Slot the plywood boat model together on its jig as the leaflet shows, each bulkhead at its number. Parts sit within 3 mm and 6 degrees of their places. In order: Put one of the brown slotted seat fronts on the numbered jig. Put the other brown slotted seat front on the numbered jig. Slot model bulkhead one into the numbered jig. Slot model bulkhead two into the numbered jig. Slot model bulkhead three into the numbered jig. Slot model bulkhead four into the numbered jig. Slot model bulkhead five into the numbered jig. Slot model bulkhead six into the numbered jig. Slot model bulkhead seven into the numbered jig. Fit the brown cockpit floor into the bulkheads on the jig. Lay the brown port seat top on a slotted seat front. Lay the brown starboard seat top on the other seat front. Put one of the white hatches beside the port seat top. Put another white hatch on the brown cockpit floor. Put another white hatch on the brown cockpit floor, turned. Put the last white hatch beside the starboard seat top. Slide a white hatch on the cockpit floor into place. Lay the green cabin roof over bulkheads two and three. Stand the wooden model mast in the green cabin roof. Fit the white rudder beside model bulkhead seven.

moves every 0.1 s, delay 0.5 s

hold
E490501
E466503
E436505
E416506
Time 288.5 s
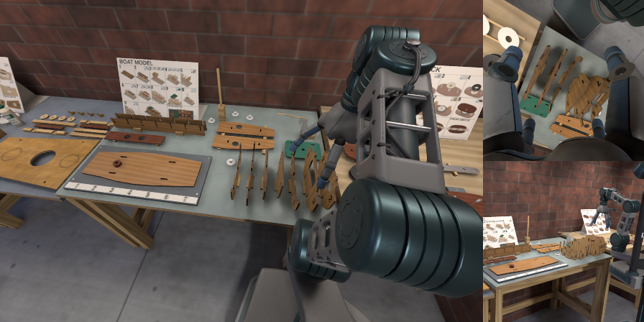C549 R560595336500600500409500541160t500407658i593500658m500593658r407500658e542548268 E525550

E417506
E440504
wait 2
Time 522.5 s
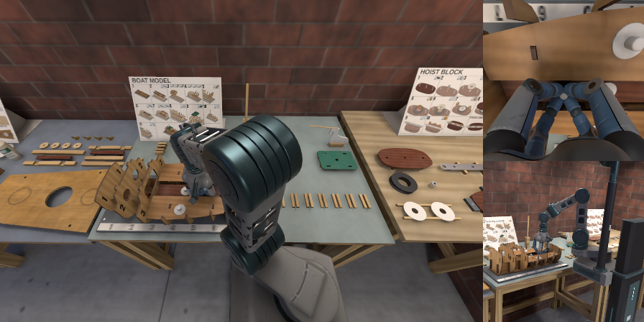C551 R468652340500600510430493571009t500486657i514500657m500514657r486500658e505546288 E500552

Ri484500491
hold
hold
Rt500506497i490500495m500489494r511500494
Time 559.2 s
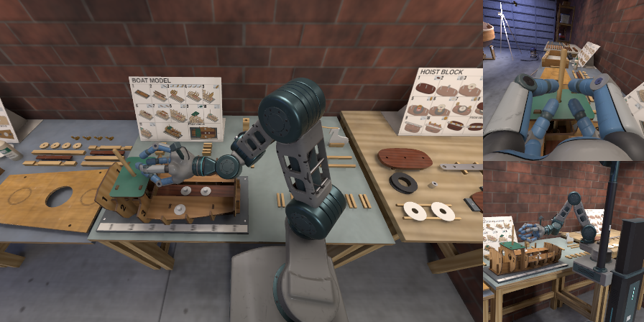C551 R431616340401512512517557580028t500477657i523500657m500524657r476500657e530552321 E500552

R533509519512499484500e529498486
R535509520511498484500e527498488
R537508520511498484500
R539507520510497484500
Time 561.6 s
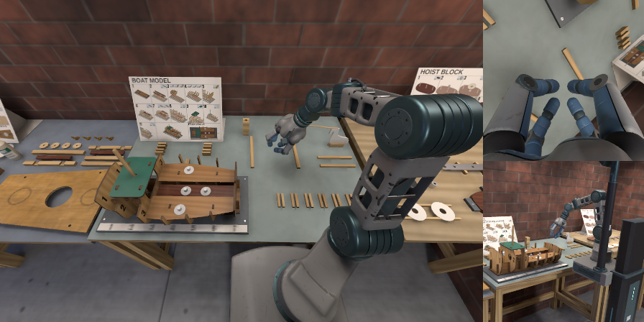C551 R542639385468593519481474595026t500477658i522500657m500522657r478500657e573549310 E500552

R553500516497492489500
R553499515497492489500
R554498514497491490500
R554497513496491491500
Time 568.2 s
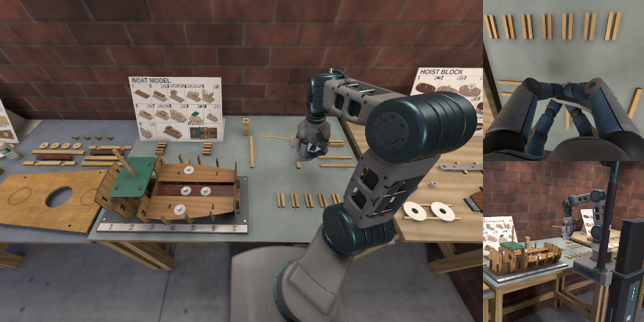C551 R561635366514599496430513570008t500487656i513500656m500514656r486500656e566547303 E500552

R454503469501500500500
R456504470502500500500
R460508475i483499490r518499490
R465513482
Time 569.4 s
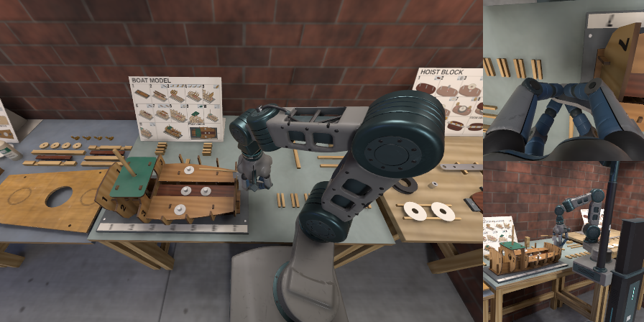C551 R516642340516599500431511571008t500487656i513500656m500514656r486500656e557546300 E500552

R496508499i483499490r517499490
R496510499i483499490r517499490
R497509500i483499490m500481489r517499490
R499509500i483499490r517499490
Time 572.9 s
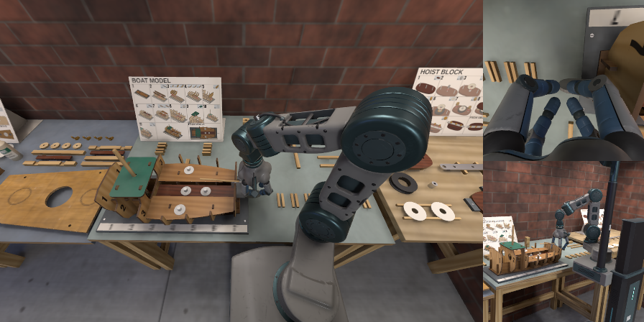C551 R518647340514599500431510571024t500478657i521500657m500522657r479500657e557546300 E500552

R511486503
R503497501
hold
R500500500
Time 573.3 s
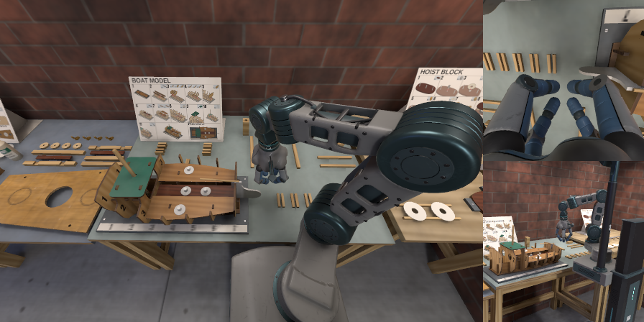C551 R530631343514599500431510571024t500478657i522500657m500522657r478500658e567546293 E500552

hold
hold
hold
hold
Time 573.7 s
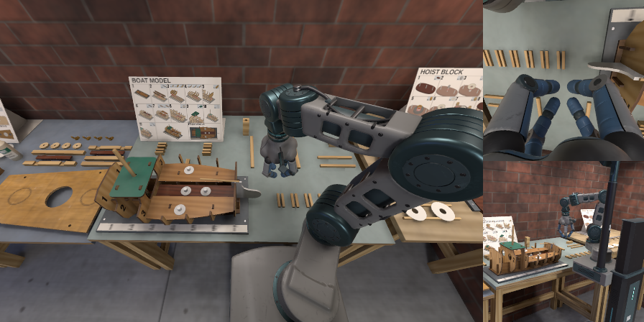C551 R533628344515599500431510571024t500478657i522500657m500522657r478500658e568547292 E500552

hold
hold
hold
hold
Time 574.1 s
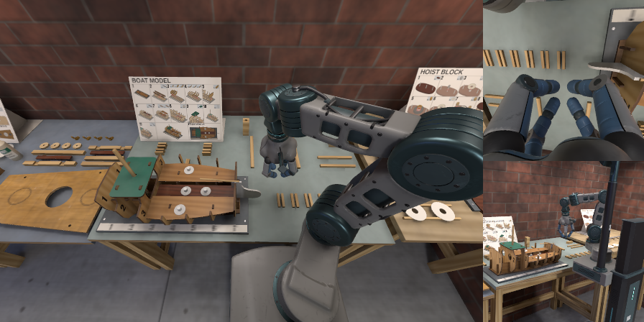C551 R532628344515599500431510571024t500478657i522500657m500522657r478500658e568547292 E500552

hold
hold
hold
hold
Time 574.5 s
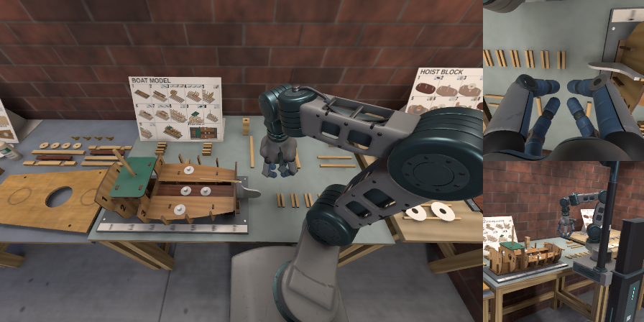C551 R532628344515599500431510571024t500478657i522500657m500522657r478500658e568547292 E500552

hold
hold
hold
hold
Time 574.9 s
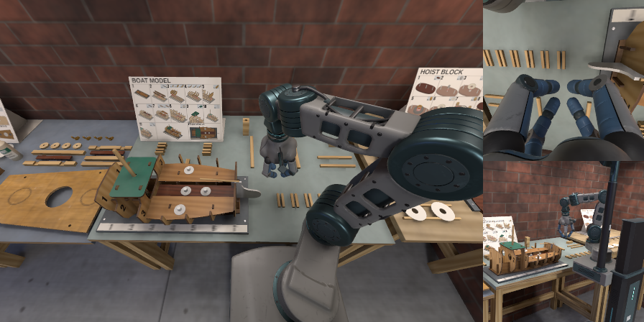C551 R532628344515599500431510571024t500478657i522500657m500522657r478500658e568547292 E500552

done
